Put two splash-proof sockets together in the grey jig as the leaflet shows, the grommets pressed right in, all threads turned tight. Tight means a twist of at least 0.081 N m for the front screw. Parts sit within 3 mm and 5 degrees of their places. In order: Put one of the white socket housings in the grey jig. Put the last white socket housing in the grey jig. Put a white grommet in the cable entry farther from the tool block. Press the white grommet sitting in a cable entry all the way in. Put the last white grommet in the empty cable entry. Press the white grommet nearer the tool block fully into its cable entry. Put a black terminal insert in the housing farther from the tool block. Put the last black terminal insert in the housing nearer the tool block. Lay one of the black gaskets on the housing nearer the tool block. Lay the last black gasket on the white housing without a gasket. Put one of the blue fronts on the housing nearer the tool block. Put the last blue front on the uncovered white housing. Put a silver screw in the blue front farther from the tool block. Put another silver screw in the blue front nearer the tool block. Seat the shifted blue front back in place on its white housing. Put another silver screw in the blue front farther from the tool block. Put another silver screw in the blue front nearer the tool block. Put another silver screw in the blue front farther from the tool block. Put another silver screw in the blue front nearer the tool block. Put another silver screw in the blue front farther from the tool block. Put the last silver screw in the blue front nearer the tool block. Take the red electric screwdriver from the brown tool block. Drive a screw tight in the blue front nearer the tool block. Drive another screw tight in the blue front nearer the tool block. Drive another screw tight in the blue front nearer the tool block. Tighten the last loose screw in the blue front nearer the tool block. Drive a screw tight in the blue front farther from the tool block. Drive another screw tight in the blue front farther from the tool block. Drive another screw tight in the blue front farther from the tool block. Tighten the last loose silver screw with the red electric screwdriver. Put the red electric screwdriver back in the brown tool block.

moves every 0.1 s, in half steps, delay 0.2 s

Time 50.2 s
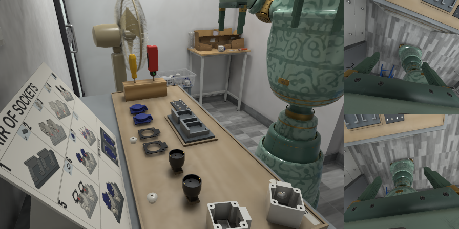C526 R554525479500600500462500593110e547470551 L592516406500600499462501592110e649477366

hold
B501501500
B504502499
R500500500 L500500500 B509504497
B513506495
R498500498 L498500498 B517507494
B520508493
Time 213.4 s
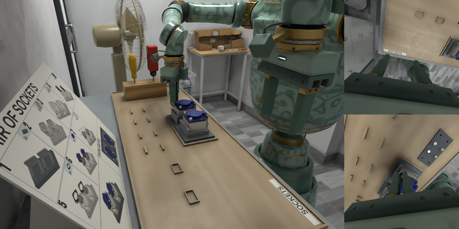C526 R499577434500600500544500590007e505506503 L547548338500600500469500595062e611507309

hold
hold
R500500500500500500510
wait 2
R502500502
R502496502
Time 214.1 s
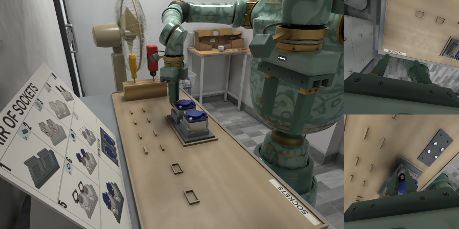C526 R499578434500600500544500590017e505506504 L547548338500600500469500595062e611507309

R500484502
R501476504500504500500
R503490528500528500500
R504512554500554500500
R504526570500568500500
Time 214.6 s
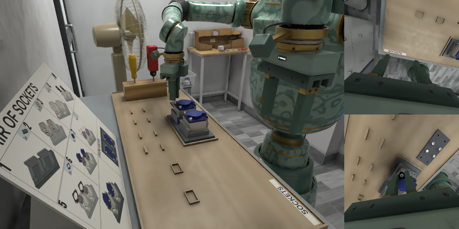C526 R499575436500600500551500586017e505505506 L547548338500600500469500595062e611507309

R503528573500572500500
R505528572500574500500
R504528570500574500500
R504528570500572500500
R506528566502568498500
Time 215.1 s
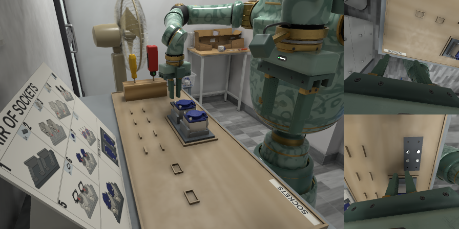C526 R500582454499600499593501537017e508511525 L547548338500600500469500595062e611507309

R505528550502552498500
R501526530500532500500
R501516514500514500500
R501506506
hold
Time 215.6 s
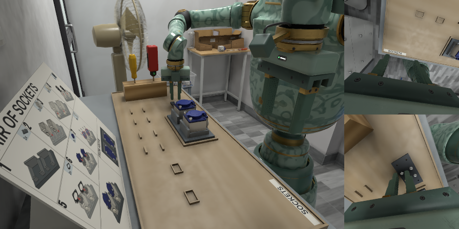C526 R501589466500600500600500498017e512517535 L547548338500600500469500595062e611507309

hold
hold
hold
R502498498
hold
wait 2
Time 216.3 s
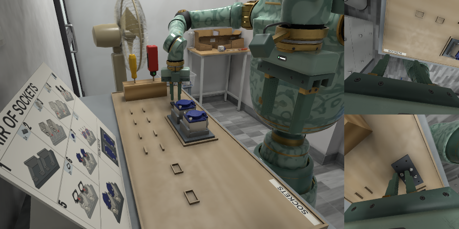C526 R501589465500600500600500498017e512517535 L547548338500600500469500595062e611507309

R500514500
R498526500
R500520500
hold
hold
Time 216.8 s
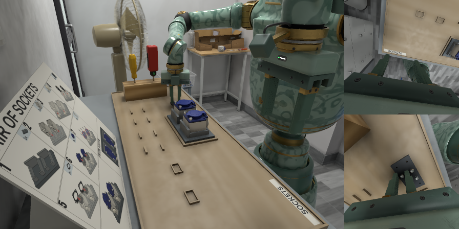C526 R501593465500600500600500498017e512519534 L547548338500600500469500595062e611507309

hold
R500500502500500502483
hold
R500500500500500500500
hold
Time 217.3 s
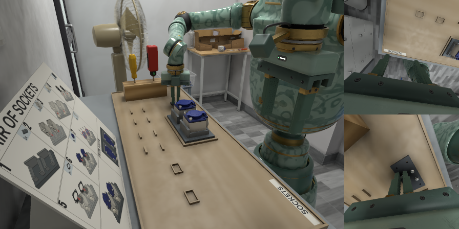C526 R501593465500600500600500498007e512519534 L547548338500600500469500595062e611507309

hold
hold
R500476502
R502450500
R503422495
R508408486
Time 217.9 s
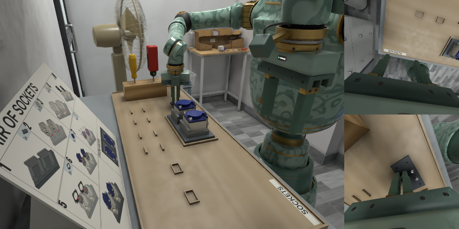C526 R501589466500600500600500498007e512516535 L547548338500600500469500595062e611507309

R514410463
R523426435
R529456412
R535484398
R536498394
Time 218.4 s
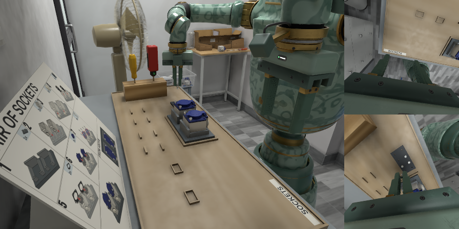C526 R504569455500600500600500498007e508506524 L547548338500600500469500595062e611507309

R536500394
R536500396
R535502398
R530508415
R523516437e509522435
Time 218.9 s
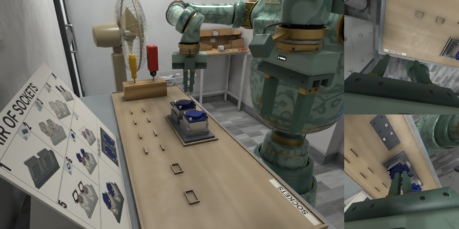C526 R513568428500600501600500498007e505507496 L547548338500600500469500595062e611507309

R512528463
R503534485
R500524498
hold
hold
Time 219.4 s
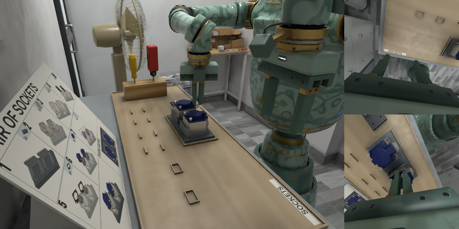C526 R517574416500600500600500498007e507512487 L547548338500600500469500595062e611507309

hold
R506504499
R509508496
R508510497
R502508500
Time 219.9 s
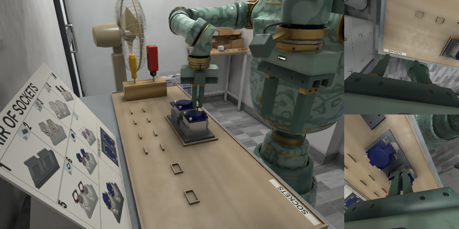C526 R518575415500600500600500498007e507513486 L547548338500600500469500595062e611507309

R500508500
R500508500
hold
hold
hold
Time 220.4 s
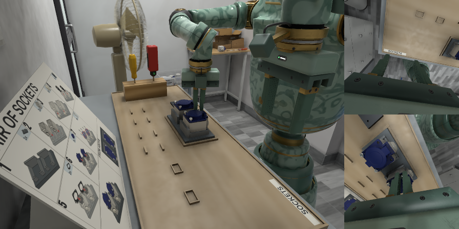C526 R518577415500600500600500498007e507514486 L547548338500600500469500595062e611507309

R502500502500500500510
hold
hold
R500500500
R500492500
R500476500
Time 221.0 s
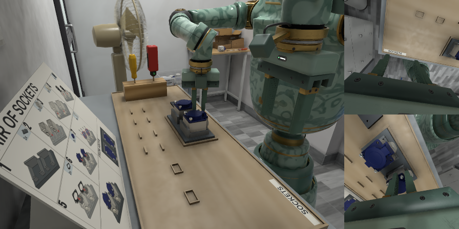C526 R519578415500600500600500498017e507514486 L547548338500600500469500595062e611507309

R498468521
R490472557
R483480588
R480490603
R479498607
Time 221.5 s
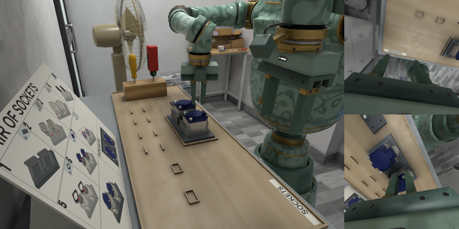C526 R517572423500600500600500498017e505510496 L547548338500600500469500595062e611507309

R479500607
R479500609
R479502609
R482512603
R483526588
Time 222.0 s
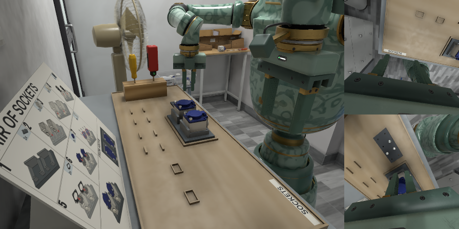C526 R512571451500600499600500498017e508509525 L547548338500600500469500595062e611507309

R487544563
R492560534
R499564514
R501558504
R500540502
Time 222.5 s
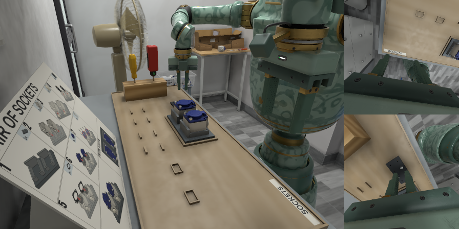C526 R508582467500600500600500498017e514514538 L547548338500600500469500595062e611507309

R500518500
hold
hold
hold
R500512500
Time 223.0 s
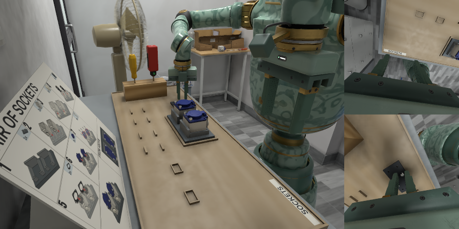C526 R508589468500600500600500498017e514517538 L547548338500600500469500595062e611507309

R500524500
R502518500
R502506500
hold
R500500500500500500483
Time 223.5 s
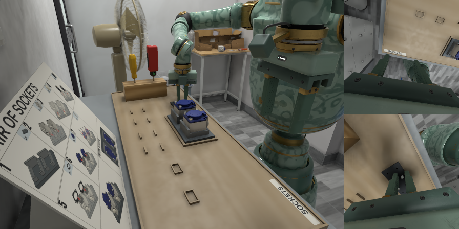C526 R508592468500600500600500498017e513519537 L547548338500600500469500595062e611507309

hold
hold
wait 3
R502484502
R503468495
R506456464
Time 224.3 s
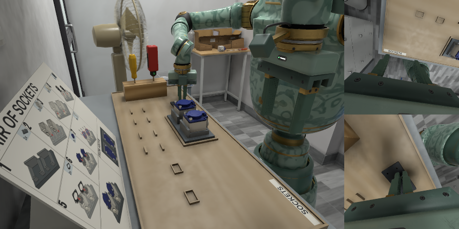C526 R508592468500600500600500498007e513518537 L547548338500600500469500595062e611507309

R508452432
R508448411
R510446407
R511452415
R511462427
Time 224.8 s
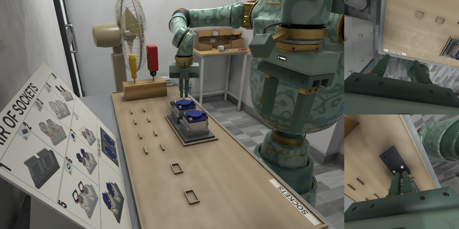C526 R510580453500600500600500498007e507513521 L547548338500600500469500595062e611507309

R509482448
R504498467
R501504486
hold
hold
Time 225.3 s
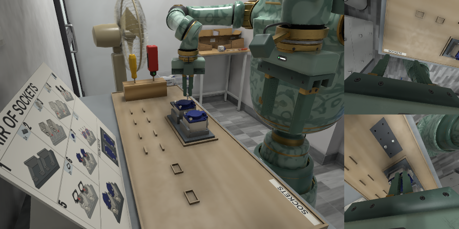C526 R511575438500600500600500498007e505511509 L547548338500600500469500595062e611507309

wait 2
R500502500
R500506500
R500510500
R500510500
R502508500
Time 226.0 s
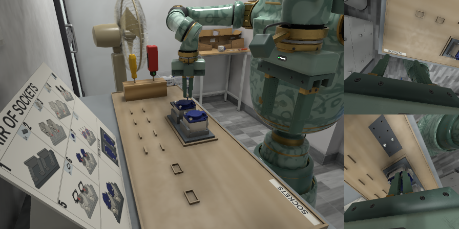C526 R511576438500600500600500498007e505512509 L547548338500600500469500595062e611507309

R502506500
hold
hold
R500500502500500500510
hold
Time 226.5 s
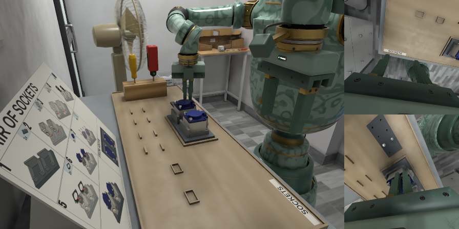C526 R511577438500600500600500498007e505513509 L547548338500600500469500595062e611507309

R500500500
hold
R502496500
R502484502
R500474502500506500500
R497482509500528500500
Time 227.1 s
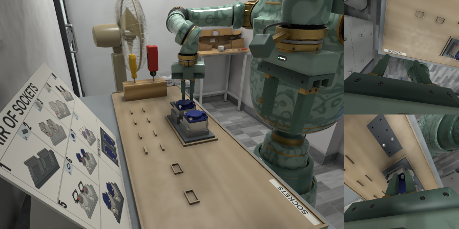C526 R511577438500600500600500498017e505512509 L547548338500600500469500595062e611507309

R495498515500554500500
R493508519500570500500
R493510519500574500500
R493510519500574500500
R493510519500574500500
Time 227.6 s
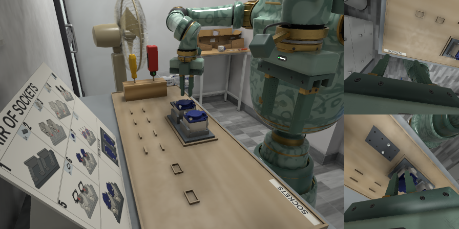C526 R510575441500600500591500459017e506515513 L547548338500600500469500595062e611507309

R493510519500574500500e506530519
R493510519500574500500e507532519
R493510519500574500500
R493508519500572500500
R493510519500572500500
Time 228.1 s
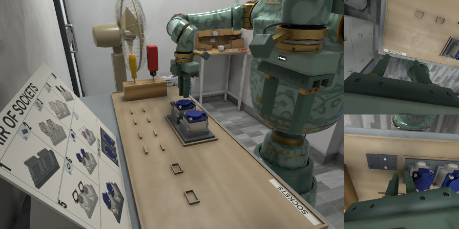C526 R508578446500600500545500411017e508522519 L547548338500600500469500595062e611506309

R493510519500574500500
R493510519500574500500
R493510519500574500500
R494510521500574500500
R493512519500574500500
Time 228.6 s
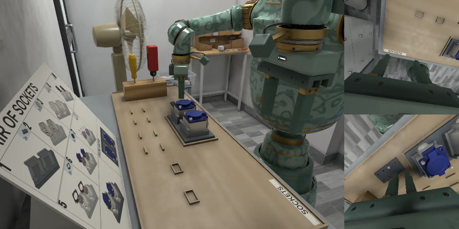C526 R506581451500600500479500402017e510528524 L547548338500600500469500595062e611507309

R493516519500572500500
R495520517500568500500
R498528513502546500500
R499532506500524500500
R498522502
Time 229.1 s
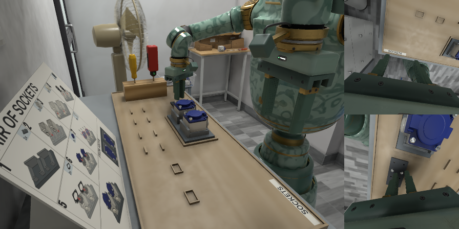C526 R504585456500600500424500435017e513535527 L547548338500600500469500595062e611507309

R500506502500502500500
hold
hold
R500516498
R500528498
